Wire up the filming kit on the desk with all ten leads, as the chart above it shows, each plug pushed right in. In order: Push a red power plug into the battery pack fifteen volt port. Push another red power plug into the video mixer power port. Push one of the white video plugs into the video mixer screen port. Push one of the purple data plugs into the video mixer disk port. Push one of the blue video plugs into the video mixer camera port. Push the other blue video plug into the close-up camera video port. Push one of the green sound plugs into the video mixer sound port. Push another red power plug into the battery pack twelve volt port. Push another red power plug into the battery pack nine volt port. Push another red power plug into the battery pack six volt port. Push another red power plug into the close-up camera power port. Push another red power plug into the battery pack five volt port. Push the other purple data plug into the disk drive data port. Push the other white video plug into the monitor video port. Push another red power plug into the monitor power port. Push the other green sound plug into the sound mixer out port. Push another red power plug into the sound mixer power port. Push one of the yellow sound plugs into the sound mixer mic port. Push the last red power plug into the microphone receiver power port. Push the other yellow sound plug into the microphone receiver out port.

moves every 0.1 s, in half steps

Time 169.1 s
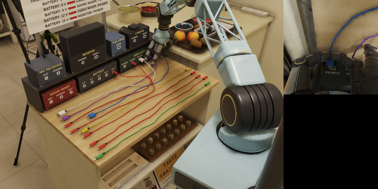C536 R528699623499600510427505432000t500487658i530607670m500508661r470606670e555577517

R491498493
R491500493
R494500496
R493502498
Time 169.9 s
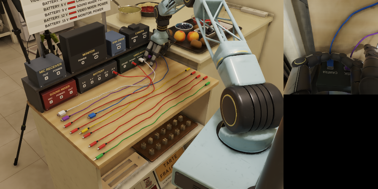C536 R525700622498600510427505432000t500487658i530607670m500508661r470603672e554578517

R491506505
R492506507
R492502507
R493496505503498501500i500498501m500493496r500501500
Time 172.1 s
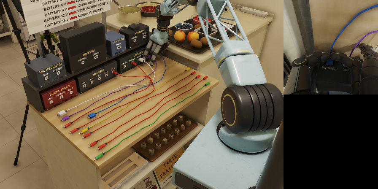C536 R523700625492599515431505428000t500487659i530595676m500509661r470595676e558576517

R496494501501496502500
R498494501501486504500
R500494500502474506500
R502494499502468510500
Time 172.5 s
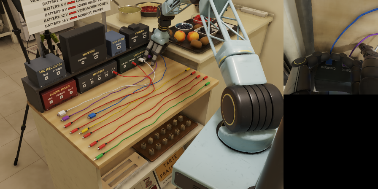C536 R523699624488598515438504422000t500486659i530595676m500508661r470595676e561576517

R504496499502468512500
R504498499503472514500
R503498497502476512500t500506496
R501498497501484508500t500503497i500507497m500496497r500508496
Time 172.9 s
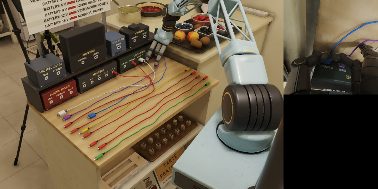C536 R523699624477596513454501411000t500486659i530595676m500508661r470595676e571577518

R501498496499492504500t500498498i500520489m500504499r500517491
R504490494t500495499m500509499r500523487
R508480493t500495499i500518488m500510500r500519487
R512474485i500513490r500514489
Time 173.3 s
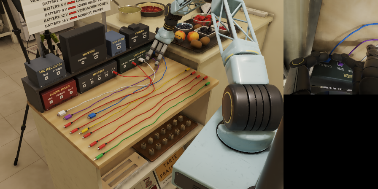C536 R524697623475596512457500410010t500482658i530616665m500515660r470617664e574576518

R512472474t500499499i500509492m500503500
R510464458
R503458437i500503497
R485460418497494499500
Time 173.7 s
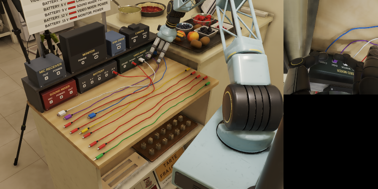C536 R526691617475596513457501410014t500480658i530621660m500518660r470624657e577565512

R466468406497488499500
R446480405497482499500e484442461
R435488404496476499500e478456470
R430492406495472498500
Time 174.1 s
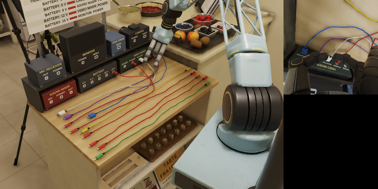C536 R517685596474596509467500405014t500480657i530622659m500518660r470624657e575552504

R432494408495472498500
R434492407495470498500
R435494409495470498500
R435494409495468498500
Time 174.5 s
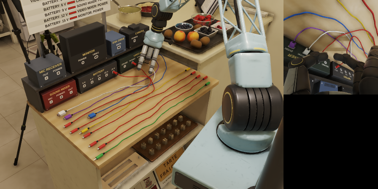C536 R503684576475597502487499401014t500480657i530622659m500518660r470624657e571546499

R432496408495468498500
R432496408495468498500
R430498408495468498500
R430498408497468497500
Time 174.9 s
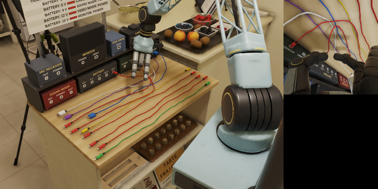C536 R491683559477597495507496400014t500480657i530622659m500518660r470624657e566542496

R431498410497468497500
R430500408497466497500e455490487
R429502411497468497500e452494486
R428502409497468497500
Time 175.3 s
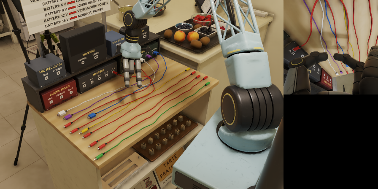C536 R476683538482598488533494406014t500480657i530622659m500518660r470624657e557540492

R428502409499470496500
R429502411499470496500
R427504410499470496500
R427506412499472496500
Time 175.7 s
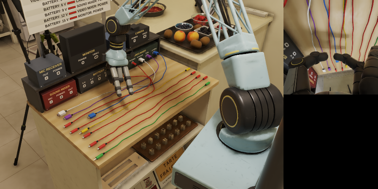C536 R463684522487598484550493414014t500480657i530622659m500518660r470624657e547540490

R428506414499474496500
R435506422499478496500
R446506434499482498500
R459508451500488500500
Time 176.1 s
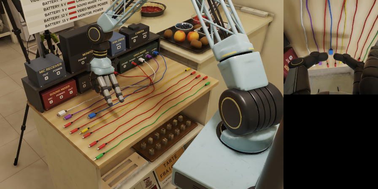C536 R450685504493598482564491424014t500480657i530622659m500518660r470624657e537542487

R470506464
R480506475
R489504487
R493504494
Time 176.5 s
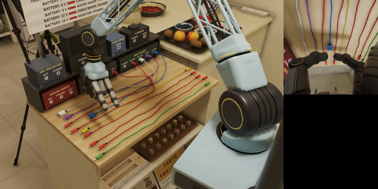C536 R444687497493598482567491426014t500480657i530622659m500518660r470624657e533543486

hold
hold
hold
R502512499
R502530499
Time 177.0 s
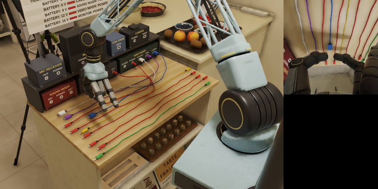C536 R444688497493598482567491426014t500480657i530622659m500518660r470624657e532543486

R504556499
R504572499e471534519
R503570497500498500500
R503558497
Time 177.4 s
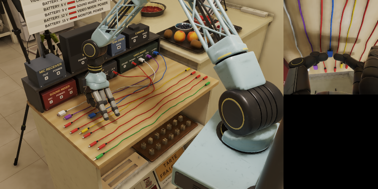C536 R444699497493598481567491426014t500480657i530622659m500518660r470624657e527550490

R504544499500500500500
R502532499
R500522500
R500514500
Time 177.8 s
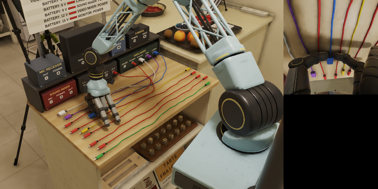C536 R444708496494598481567490427014t500480657i530622659m500518660r470624657e525554493

R500508500
R500508500t500499501
Rt500499502
hold
Rt500498503
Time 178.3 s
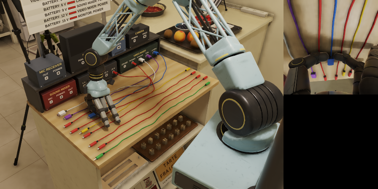C536 R444709497493598482567491427013t500482656i530622659m500518660r470624657e524554493

Rt500497503
hold
R499504496t500497504
R498504494t500499503i500502498m500499500
R496504495t500503502m500495501
Rt500504501
R498506494i500503497m500495500
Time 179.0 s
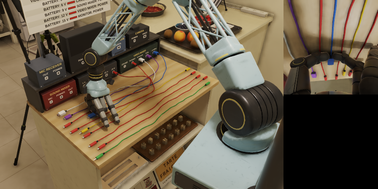C536 R444708497493598482567491426006t500485657i530621660m500514661r470624657e524554492

Rt500503501m500494500
Rt500503501m500494500
R501504496t500503501m500495500
Rt500499500m500498499
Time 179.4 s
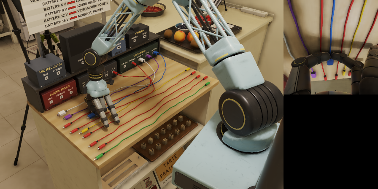C536 R444708496493598482567491426000t500486658i530621660m500510661r470624657e524554492

Rt500501499i500502498m500495497r500498502
Rt500502499i500499501m500494497r500493506
Ri500497502m500494497
R499498498i500497503r500492506
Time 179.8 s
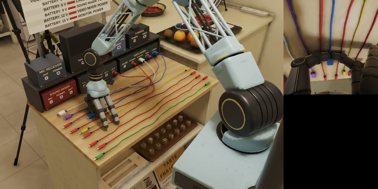C536 R444708496493598482567491427000t500486657i530618663m500509660r470618662e524554492

R501490497i500497502r500492506
R502478499t500503499i500494504r500492506
R505468502i500493505r500492505
R512458509t500502499i500494504m500497498r500495503
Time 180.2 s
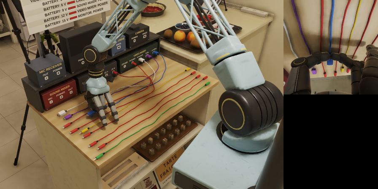C536 R444704496493598482567491427000t500486658i530611667m500508660r470608669e526552492

R517454513i500496503
R517454513i500498501r500501499
R514462510
R508476505
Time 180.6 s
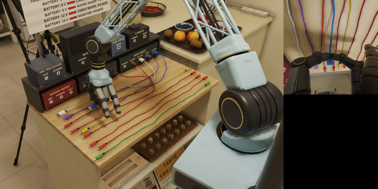C536 R448695499493598482567491427000t500486658i530608669m500508660r470608669e532547490

R505486502
hold
R500498500
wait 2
R508488499i500502499m500496498r500502499
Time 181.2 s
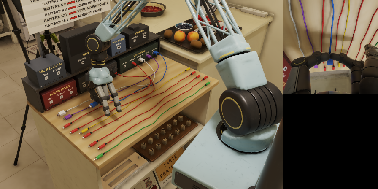C536 R448694499493598481567491427000t500486658i530608669m500508660r470608669e533546490

R519470499500502500500t500505498i500499500m500492496r500500501
R528448500500508500500t500507496i500495503m500489493r500495503
R536430504502514499500i500493504m500488493r500492505
R544418509502520499500t500507496i500492505e550436450
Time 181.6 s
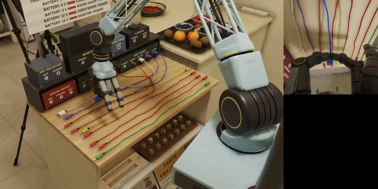C536 R453685499493598482563491423000t500486658i530605671m500508660r470605671e539538485

R555410516502524499500t500508496i500492504m500487492r500493503e558434443
R564412523499528498500t500510495m500485491e562438441
R567420533499532498500t500511494i500496502m500482489r500495502e559444445
R570434545501536497500t500512493m500481487r500497502
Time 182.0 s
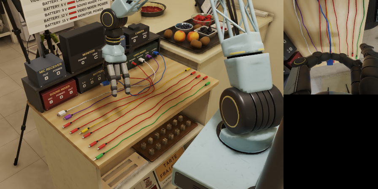C536 R465667504490598485547492412000t500487658i530597675m500508660r470598675e551525473

R571446553501538497500m500480486r500498501
R571464559501538497500t500513492i500501499m500479486r500501500
R568478563501538497500
R563490567501538497500t500514492m500478485
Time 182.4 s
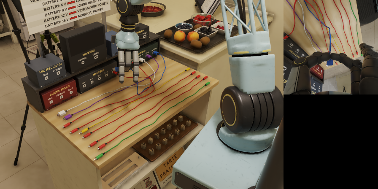C536 R479659516487599490522493403000t500487658i530597675m500508660r470598675e559519466

R560496570501540497500t500514491m500477484
R558500572501540497500t500515490m500476483r500499500
R557500575503538497500i500499501
R553498576503538497500t500516490m500475482r500498501
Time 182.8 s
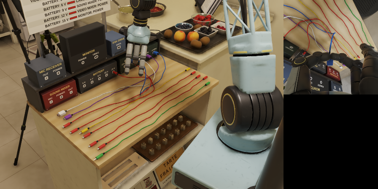C536 R490658529487599493497493400000t500487658i530597675m500508660r470597675e563520468

R552496577501538497500i500498501
R551494581501538497500i500498501r500498501
R551494586503538497500
R549494587503540497500
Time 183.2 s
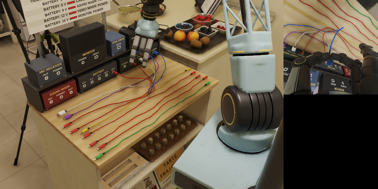C536 R500658546487599497470494405000t500487658i530596676m500508661r470595676e564522471

R546496590501540497500i500499500
R546498596501538497500
R543502601501538497500
R542504602501536496500
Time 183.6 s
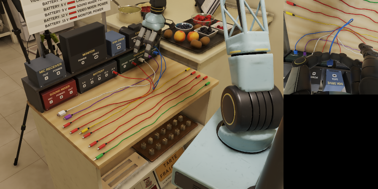C536 R510657567489599501442495419000t500488658i530594676m500508661r470595676e564527479

R538506603501534497500
R530512606501526497500
R525516604503516497500
R513522593
